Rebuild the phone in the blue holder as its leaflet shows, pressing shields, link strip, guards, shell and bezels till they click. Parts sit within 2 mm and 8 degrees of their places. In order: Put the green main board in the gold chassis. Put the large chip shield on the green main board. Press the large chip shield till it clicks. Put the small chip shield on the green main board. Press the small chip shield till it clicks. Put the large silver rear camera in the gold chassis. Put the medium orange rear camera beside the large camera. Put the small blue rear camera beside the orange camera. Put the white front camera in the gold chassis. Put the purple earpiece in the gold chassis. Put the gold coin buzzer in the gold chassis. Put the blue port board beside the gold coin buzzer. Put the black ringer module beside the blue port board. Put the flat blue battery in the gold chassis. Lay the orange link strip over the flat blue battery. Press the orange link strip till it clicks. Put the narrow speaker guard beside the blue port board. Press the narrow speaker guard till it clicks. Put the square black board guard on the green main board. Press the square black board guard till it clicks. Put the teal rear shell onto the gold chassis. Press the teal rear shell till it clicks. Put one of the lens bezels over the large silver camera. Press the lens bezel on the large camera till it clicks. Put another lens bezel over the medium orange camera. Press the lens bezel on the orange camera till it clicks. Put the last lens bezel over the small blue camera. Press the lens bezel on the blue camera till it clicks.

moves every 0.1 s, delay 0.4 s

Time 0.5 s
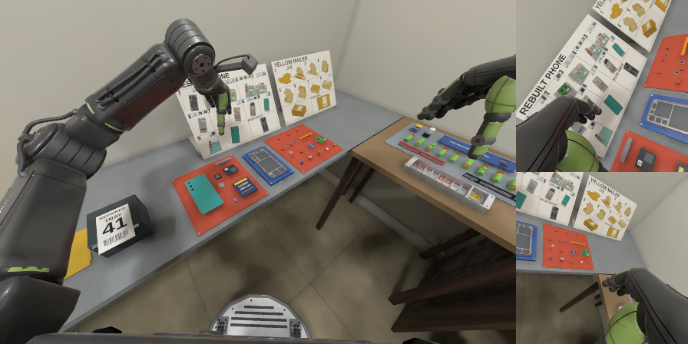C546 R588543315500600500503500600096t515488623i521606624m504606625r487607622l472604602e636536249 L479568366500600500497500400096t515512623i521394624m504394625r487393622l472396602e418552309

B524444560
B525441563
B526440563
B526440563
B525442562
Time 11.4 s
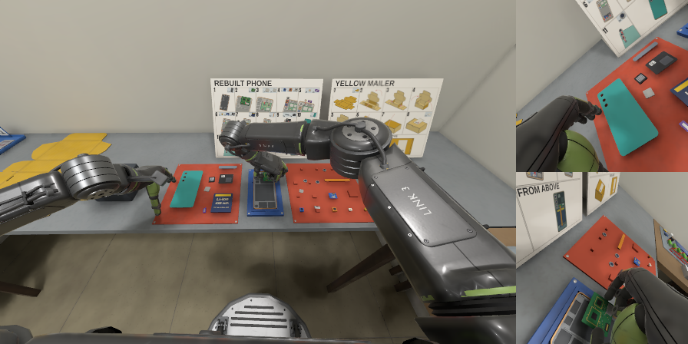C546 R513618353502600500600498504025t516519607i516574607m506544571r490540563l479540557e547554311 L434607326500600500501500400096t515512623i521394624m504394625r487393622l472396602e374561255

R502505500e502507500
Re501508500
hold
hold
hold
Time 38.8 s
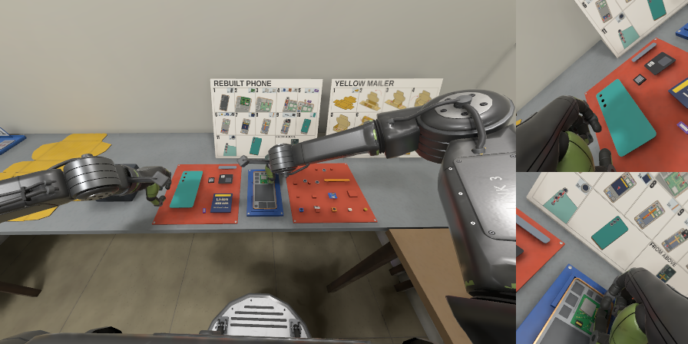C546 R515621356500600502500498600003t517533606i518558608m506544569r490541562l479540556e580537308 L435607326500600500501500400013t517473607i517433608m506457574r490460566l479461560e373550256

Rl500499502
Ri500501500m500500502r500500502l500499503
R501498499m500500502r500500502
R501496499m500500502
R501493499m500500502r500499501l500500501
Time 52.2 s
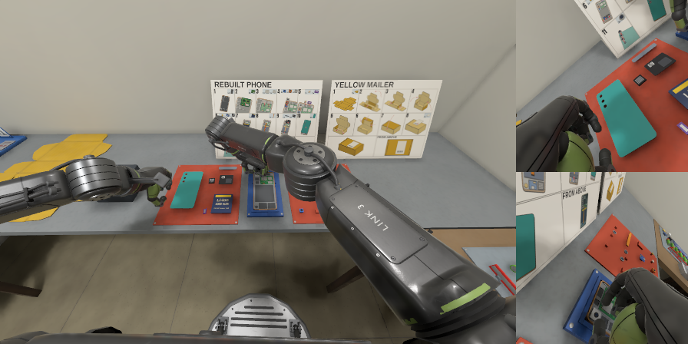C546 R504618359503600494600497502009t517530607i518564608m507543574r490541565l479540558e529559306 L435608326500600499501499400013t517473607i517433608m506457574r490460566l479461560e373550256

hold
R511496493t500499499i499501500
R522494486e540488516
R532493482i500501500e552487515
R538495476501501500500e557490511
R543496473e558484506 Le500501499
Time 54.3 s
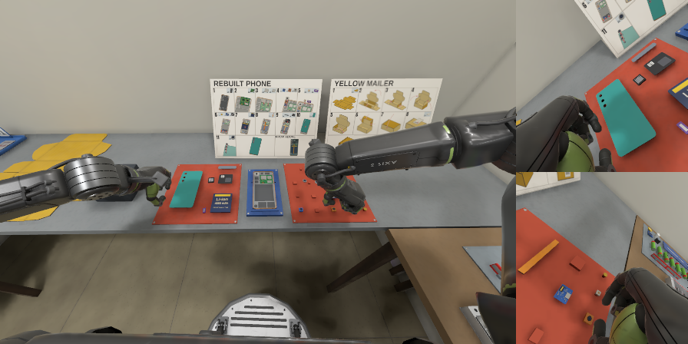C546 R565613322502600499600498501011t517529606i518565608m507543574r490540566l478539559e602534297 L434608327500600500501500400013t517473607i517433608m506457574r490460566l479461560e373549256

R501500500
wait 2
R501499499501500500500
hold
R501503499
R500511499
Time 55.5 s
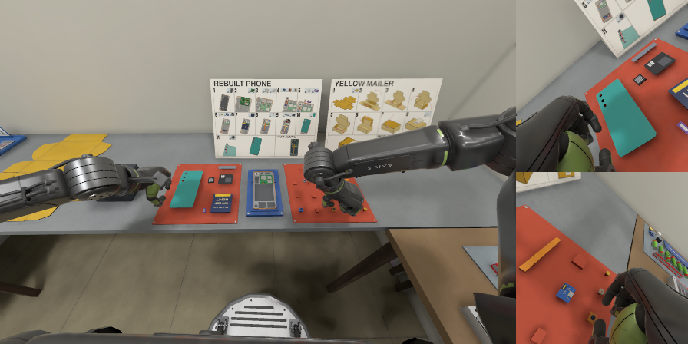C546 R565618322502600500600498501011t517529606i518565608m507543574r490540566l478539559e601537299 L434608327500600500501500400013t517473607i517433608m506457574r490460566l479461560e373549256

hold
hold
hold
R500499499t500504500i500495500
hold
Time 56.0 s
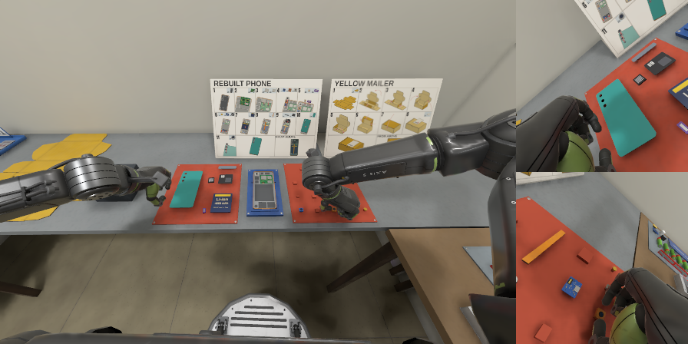C546 R565622322502600501600498502011t517529606i518565608m507543574r490540566l478539559e600539299 L434608327500600500501500400013t517473607i517433608m506457574r490460566l479461560e373549256

R500499499499500500500t500504500
Ri500495500
Rt500502500i500495500
Rt500499500
Ri500499500
Rt501501499i501498499m500500498r500500499l501500499
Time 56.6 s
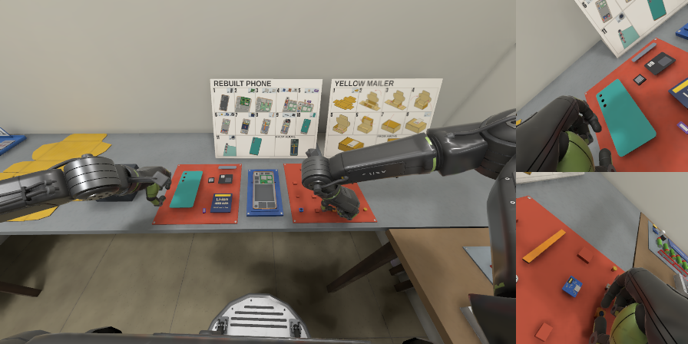C546 R565621322502600500600498502004t517533606i518560608m507543574r490540566l478539559e600539300 L434608327500600500501500400013t517473607i517433608m506457574r490460566l479461560e373549256

Rt501503499i501498498m500500497r500500497l501500498
Rm500500497l501500497
Rt500502499i500497499m500500497r500500497
Rm500500497r500501498l500501498
R501498499r500501498
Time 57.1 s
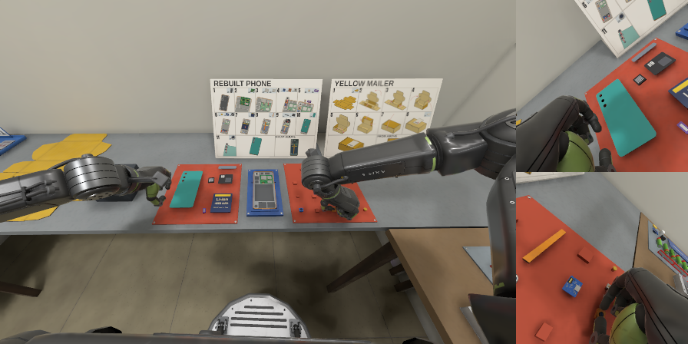C546 R565622322502600500600498502003t518533606i519557608m507543573r490540565l479539558e600539300 L434608327500600500501500400013t517473607i517433608m506457574r490460566l479461560e373549256

R501495499
R499492500
R488488506
R474485513
R459488521
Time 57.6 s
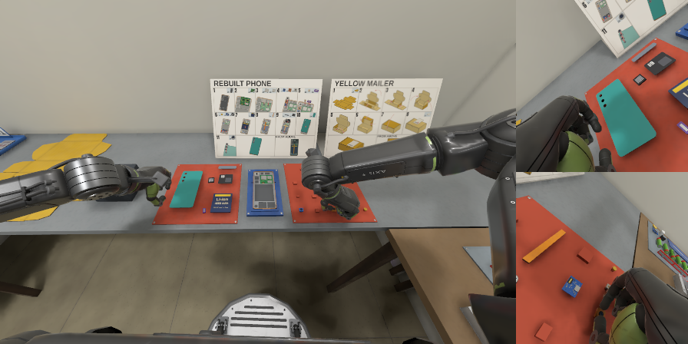C546 R565621322502600500600498502002t518533607i518558609m507543569r490541561l478540555e600539299 L434608326500600500501500400013t517473607i517433608m506457574r490460566l479461560e373549256

R450493526e450500521
R446497528500501500500e440495519
R445499529e437497515
R445499529
R446500528
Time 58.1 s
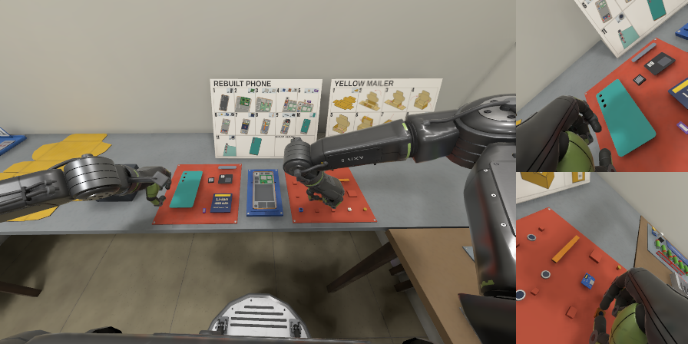C546 R548615330503600499600497502002t518533607i518558609m507543569r490541561l478540555e585537306 L434607326500600500501500400013t517473607i517433608m506457574r490460566l479461560e373549256

R446500529e446530504
R447502528e445540500
R457506523e449540496
R469508517e457532491 Le500500499
R485507509e474520494
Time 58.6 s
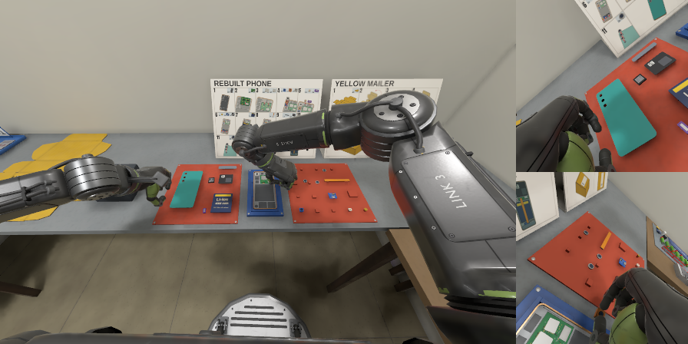C546 R515615348503600499600497501002t518533607i518558609m507543569r490541561l478540555e553543311 L435607326500600500501500400013t517473607i517433608m506457574r490460566l479461560e373549256

R497502503502500500500
hold
hold
hold
hold
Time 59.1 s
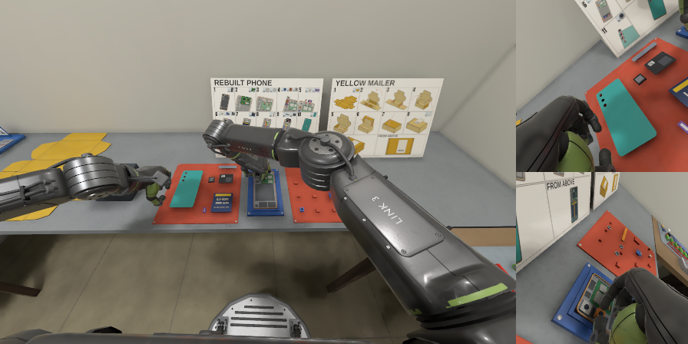C546 R504618354503600499600497501002t518533607i518558609m507543569r490541561l478540555e536556309 L435607326500600500501500400013t517473607i517433608m506457574r490460566l479461560e374549256

R500502499
R501505499
R501504499
R501501499
hold
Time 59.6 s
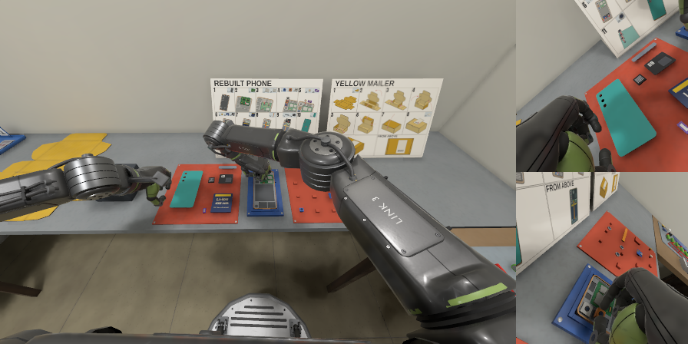C546 R504619354503600500600497500002t518533607i518558609m507543569r490541561l478540555e536556309 L435607326500600500501500400013t517473607i517433608m506457574r490460566l479461560e374549256

hold
hold
hold
R501499499499500501500
hold
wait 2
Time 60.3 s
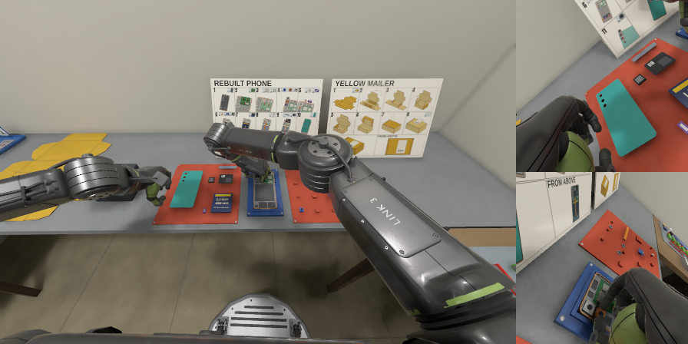C546 R504620354503600500600497501002t518533607i518558609m507543569r490541561l478540555e536557309 L435607326500600500501500400013t517473607i517433608m506457574r490460566l479461560e373549256

Rt499501500i500498499
Rt499500500i500499500
Rt500498500i500502500
Rt501496501i500504500
Rt501497500i500506500m500500501r500500501
Rt500499500m500500503r500500502l500500502
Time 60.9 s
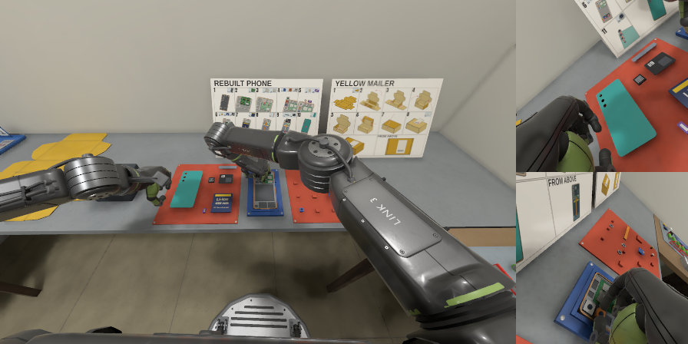C546 R504620354502600499600498500002t518533607i518558609m507543569r490541561l478540555e536557309 L435607326500600500501500400013t517473607i517433608m506457574r490460566l479461560e373549256

Rt500501499
Ri500500499m500500503r500500502
R501498498r500500502l500500501
R501496498m500500502r500500502l500500501
R501493499r500500502
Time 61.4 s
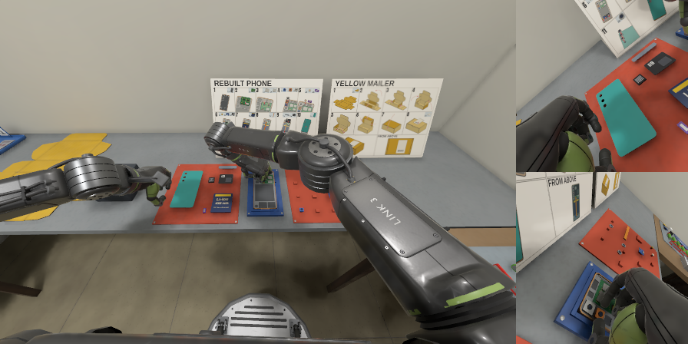C546 R504620354502600499600498501008t518530607i518563609m507543571r490541562l478540556e536557309 L435607326500600500501500400013t517473607i517433608m506457574r490460566l479461560e373549256

R501491499
R501492499l501499501
hold
hold
Rl500499501
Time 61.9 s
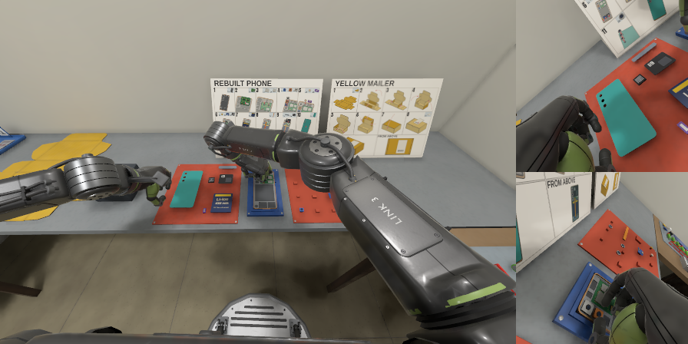C546 R504619354502600499600498501007t518531606i518563608m507543574r490541565l478540558e536556309 L435607326500600500501500400013t517473607i517433608m506457574r490460566l479461560e373549256

hold
R506497494t499498500i499501500e508501503
R515493486e526499507
R526493477e542494509
R535495469501499500500e549487507 Le500500500
R539497464e549477503
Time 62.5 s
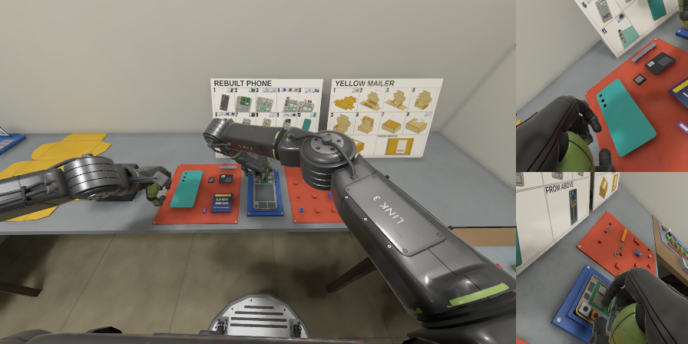C546 R505617353502600499600498501007t518531606i518563608m507543574r490541566l478539560e538555309 L435607326500600500501500400013t517473607i517433608m506457574r490460566l479461560e374549256

R540498462e541469499
R541497461e537462494
R541495461499500499500e536465491
R538495465e531472490
R530496472499499500500e521478491
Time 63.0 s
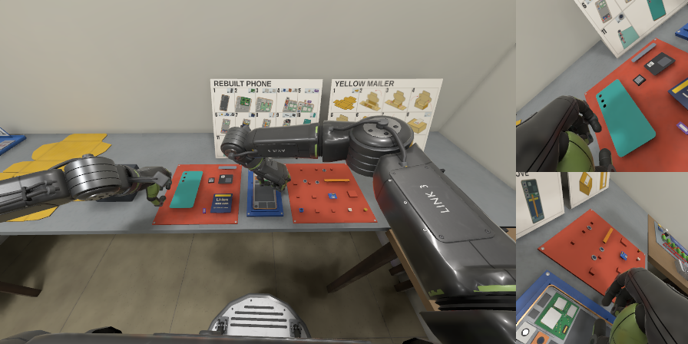C546 R522615338502600501600498502009t517529606i518564608m507543574r490541566l478539560e562546312 L435608326500600500501500400013t517473607i517433608m506457574r490460566l479461560e373549256

R520498482e514484493
R509499492
R502499498
hold
hold
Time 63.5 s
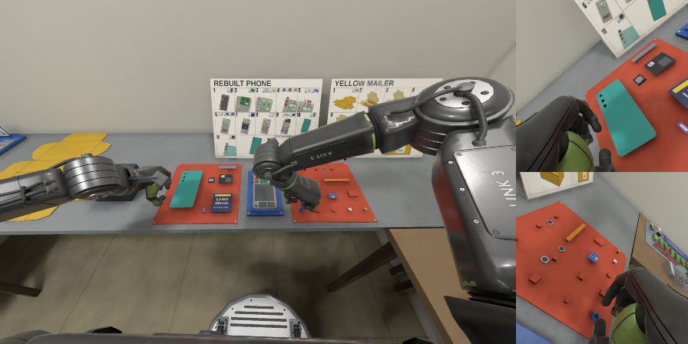C546 R539613322502600501600498503009t517529606i518564608m507543574r490541566l478539560e576532308 L435607327500600500501500400013t517473607i517433608m506457574r490460566l479461560e373549256

R501508499500501500500
R501516499
R501516499500501500500
R500512499
R500508499
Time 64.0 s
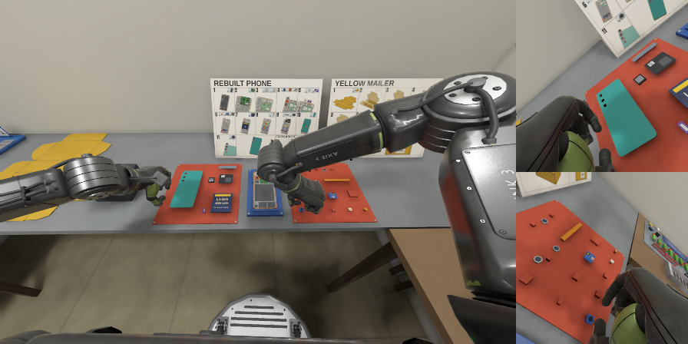C546 R539616322503600500600497502009t517529606i518564608m507543574r490541566l478539560e577532308 L435607326500600500501500400013t517473607i517433608m506457574r490460566l479461560e373549256

R501505499500500500500
hold
hold
hold
Rt501505500i501495500
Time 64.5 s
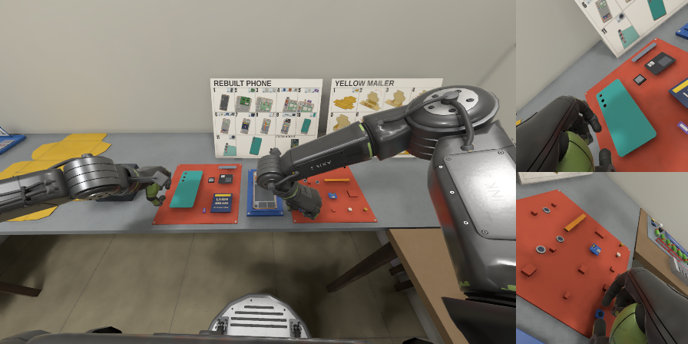C546 R539621322503600500600497502009t517529606i518564608m507543574r490541566l478539560e575537309 L435607326500600500501500400013t517473607i517433608m506457574r490460566l479461560e373549256

hold
Rt500504500i500495500
Rt500502500i500495500
Ri501495500
Rt500497500i501495500
Rt500499499i500499499
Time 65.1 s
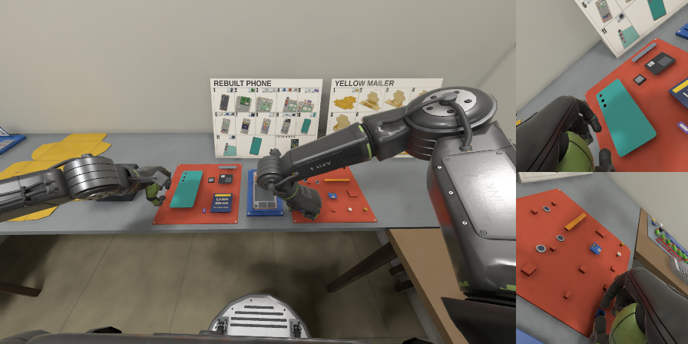C546 R539621322503600500600497502003t518534606i518559608m507543574r490541566l478539560e575537309 L435607326500600500501500400013t517473607i517433608m506457574r490460566l479461560e373549256

Rt500502498i500499498m500500498r500500498l501501498
Rt500504499i500499499m500500497r500500497
Rl501500497
Rm500500497r500500497l500500498
Rl500500498
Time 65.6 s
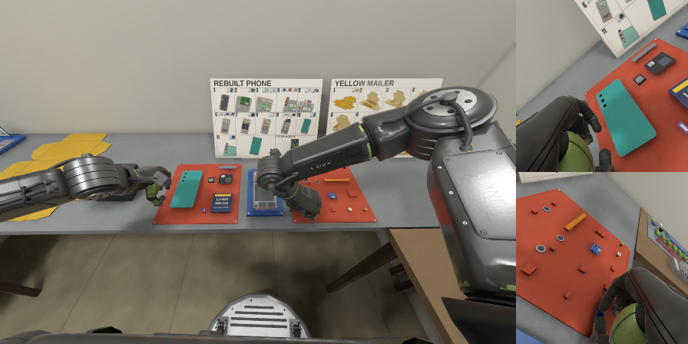C546 R539621322503600500600497502002t518533606i519556608m507543573r490541566l478539559e575537309 L435607326500600500501500400013t517473607i517433608m506457574r490460566l479461560e373549256

Rm500501498r500501498
R501496500
R499491501
R489485509
R476483519
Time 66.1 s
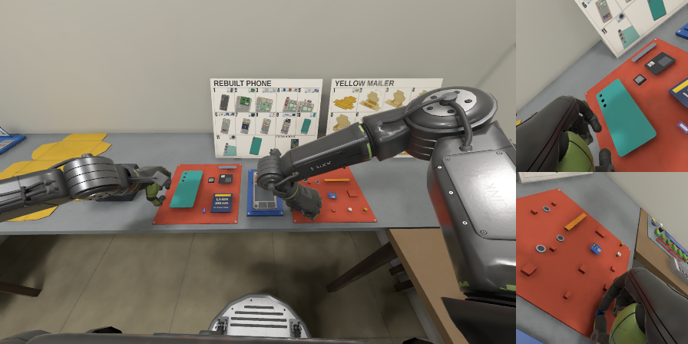C546 R539621322503600500600497502001t517534606i519557608m507543569r490541562l479539556e575537309 L435607326500600500501500400013t517473607i517433608m506457574r490460566l479461560e373549256

R462488530500501500500
R452495539
R449499541e447523505
R451500539e450534502
R460505533e454540499
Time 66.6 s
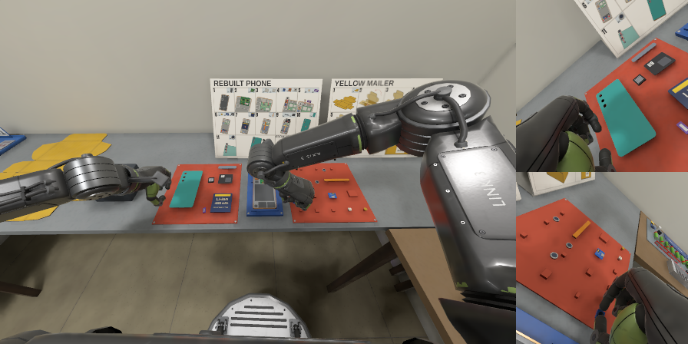C546 R529615330503600500600497501001t517534606i519557608m507544569r490541561l479539555e566536310 L434607327500600500501500400013t517473607i517433608m506457574r490460566l479461560e373549256

R469511526501501501500e458536495
R483510514e473522496
Re490509497
hold
hold
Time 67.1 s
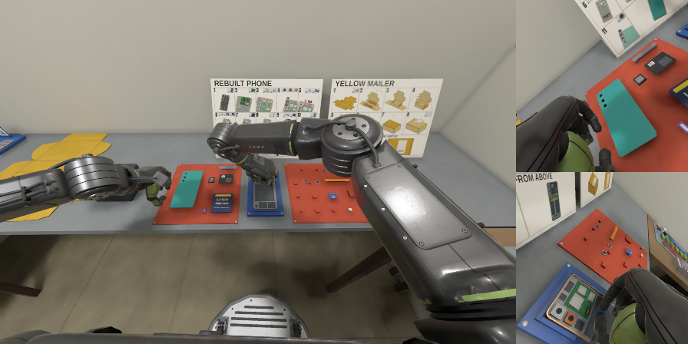C546 R506617349503600498600497499001t517534606i519557608m507544569r490541561l479539555e541552310 L435607326500600500501500400013t517473607i517433608m506457574r490460566l479461560e373549256

R501503499501500500500
R501505499
R501504499e498507500
Re499505500
hold
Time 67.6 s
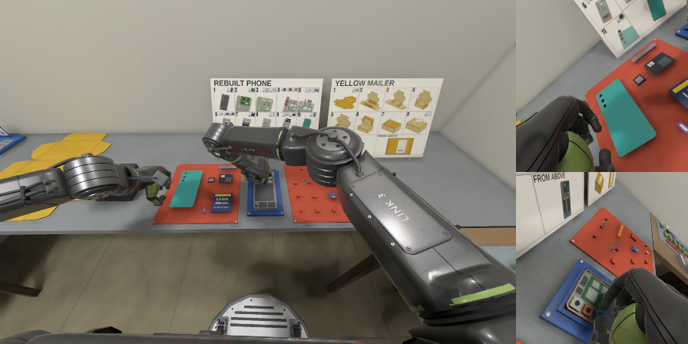C546 R504619350503600500600497499001t517534606i519557608m507544569r490541561l479539555e539554310 L435607326500600500501500400013t517473607i517433608m506457574r490460566l479461560e373549256

hold
R501498499
Re499504500
hold
R501499499500499500500
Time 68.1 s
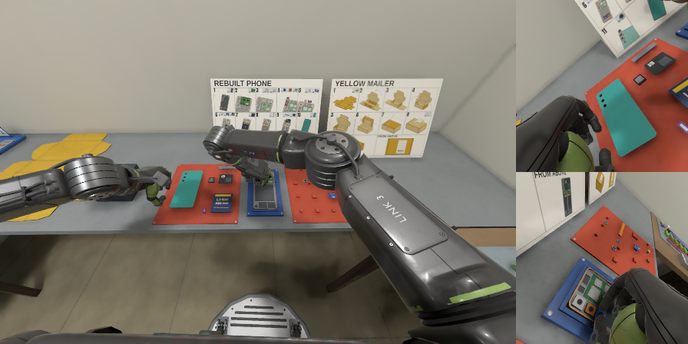C546 R504620350503600500600497499001t517534606i519557609m507544569r490541561l479539555e539556310 L435607326500600500501500400013t517473607i517433608m506457574r490460566l479461560e373549256

hold
R500499499
hold
R500500499500501500500
hold
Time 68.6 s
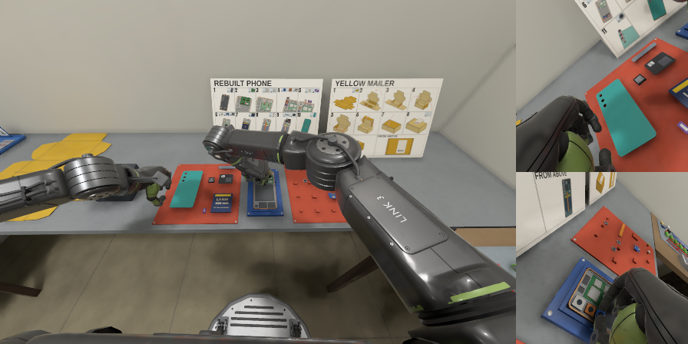C546 R504620350503600500600497500001t517534606i519557609m507544569r490541561l479539555e539557310 L435607326500600500501500400013t517473607i517433608m506457574r490460566l479461560e373549256

hold
hold
Rt500501499i500498499
Rt501500500i500499500
Rt500498500i500502500
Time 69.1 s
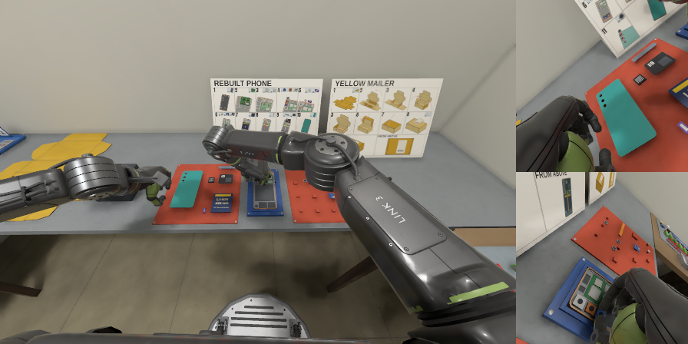C546 R504620350503600500600497499001t517534606i519557609m507544569r490541561l479539555e539557309 L435607326500600500501500400013t517473607i517433608m506457574r490460566l479461560e373549256

Rt500495500i500505500
Rt500496500
Rt500499500i500504500m500500503r500500502l500500502
Rm500499504r500499503
Rm499499504l500499502
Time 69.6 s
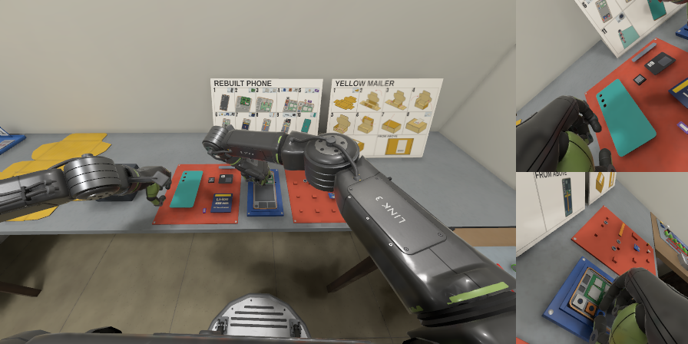C546 R504620350503600500600497499004t518532606i518558609m507544569r490541561l479539555e539557309 L435607326500600500501500400013t517473607i517433608m506457574r490460566l479461560e373549256

R501498499t500501500m499500503r500499503l500500502
R501496498
R501493498l501500502
R501491499i499500499
R501492499
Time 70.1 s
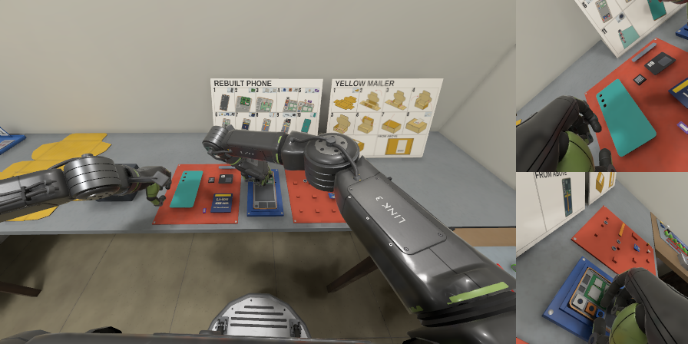C546 R504620350503600500600497499007t518531606i518562609m506543573r490540564l478539558e539557309 L435607326500600500501500400013t517473607i517433608m506457574r490460566l479461560e373549256

R501495499
hold
hold
hold
R514496494
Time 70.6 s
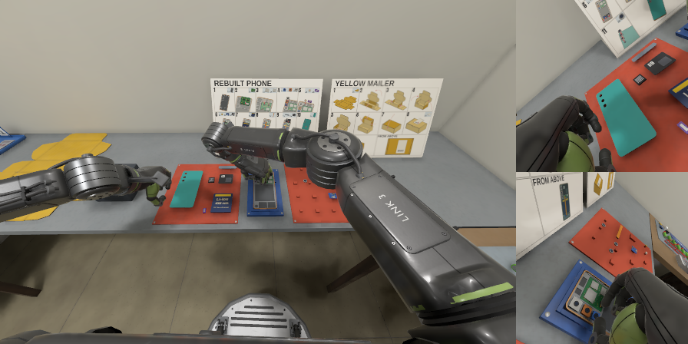C546 R504617350503600500600497499007t518531606i518563608m506544574r490540566l479539560e539555310 L435607326500600500501500400013t517473607i517433608m506457574r490460566l479461560e373549256

R528493488
R544493484
R553496480500499500500e555477503
R557498478e553463497
R557498477e547466493
R557499478e545471489
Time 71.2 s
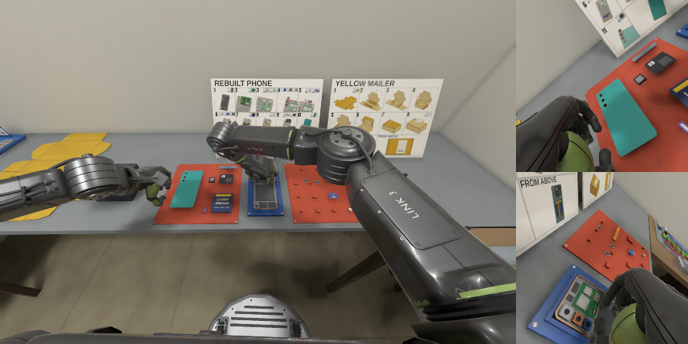C546 R512616347503600500600497499007t518531606i518563608m506544574r490540566l479539560e553553312 L435607326500600500501500400013t517473607i517433608m506457574r490460566l479461560e374549256

R558499478e548477485
R558498478499500500500
R558497478
R557497478
R555497478
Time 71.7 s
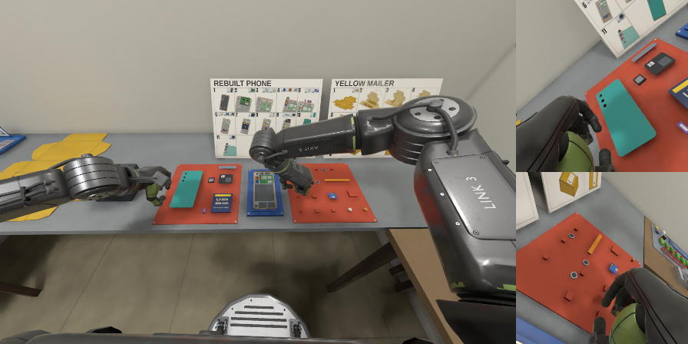C546 R541615336503600501600497501007t518531606i518563608m506544574r490540566l479539560e580536308 L435607326500600500501500400013t517473607i517433608m506457574r490460566l479461560e373549256

R546497482
R534498487
R518499493
R506499497
R500499499500499500500
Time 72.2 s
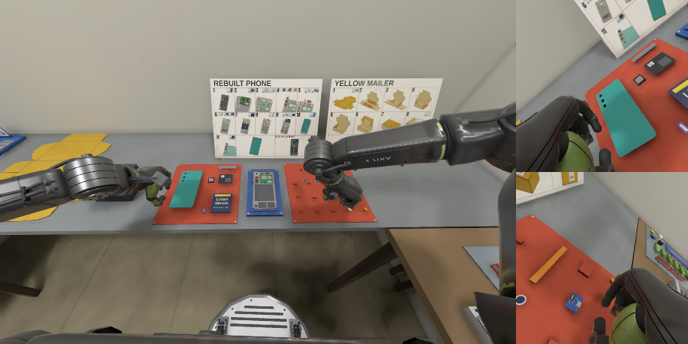C546 R571614325502600500600498501007t518531606i518563608m506544574r490540566l479539560e607534293 L434607326500600500501500400013t517473607i517433608m506457574r490460566l479461560e373549256

hold
R500499499500500500500
R501500499
R501507500
R500515500
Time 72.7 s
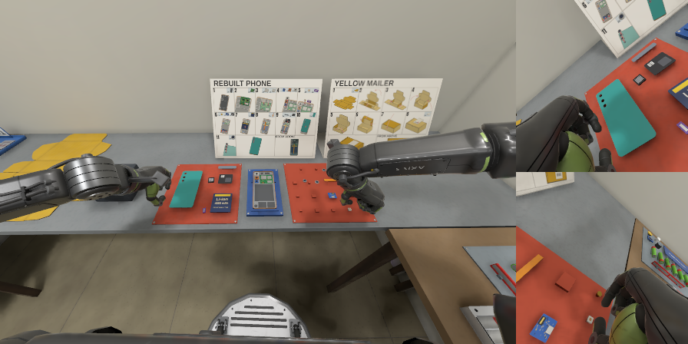C546 R578614322502600500600498502007t518531606i518563608m506544574r490540566l479539560e611534290 L434607327500600500501500400013t517473607i517433608m506457574r490460566l479461560e373549256

R500516500
R500513500
R500508499
R500505499e498500502
hold
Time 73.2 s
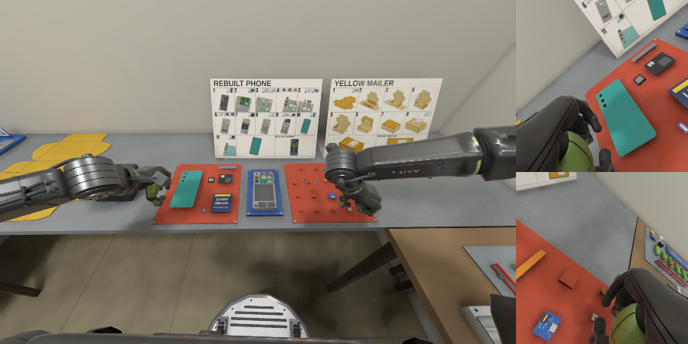C546 R578619322502600500600498501007t518531606i518563608m506544574r490540566l479539560e610537292 L434607327500600500501500400013t517473607i517433608m506457574r490460566l479461560e373549256

hold
R501499499
hold
Rt500505500i501495500
hold
